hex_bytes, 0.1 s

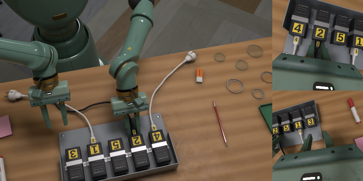R -218 858 427, 13 83 -54, -97 1 -22, 38. L 14 936 440, 15 81 -57, -97 3 -22, 20. Camera 1768, 2 84 54, 100 -2 0

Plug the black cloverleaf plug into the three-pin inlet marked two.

804804805800800800A6D7E08057DA800800800FFB
